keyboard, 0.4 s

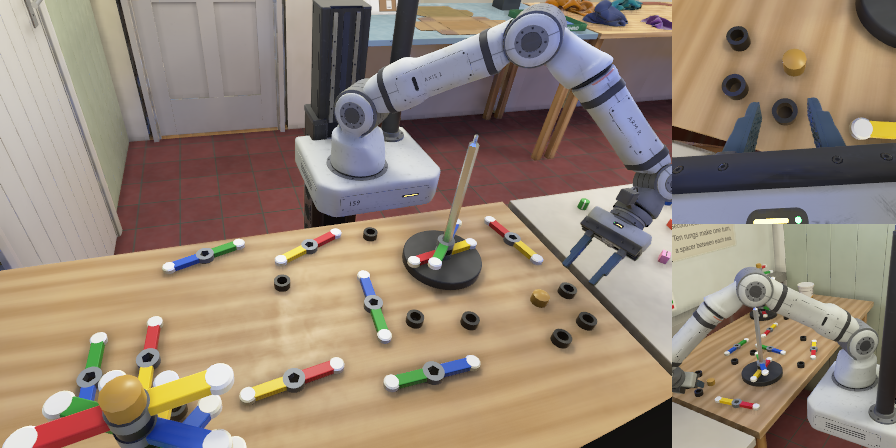R 519 579 601, -58 71 -40, -57 -1 82, 47. Base. Camera 1522, 3 63 78, 100 -5 0

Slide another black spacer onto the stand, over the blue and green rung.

> a7 f23 s5
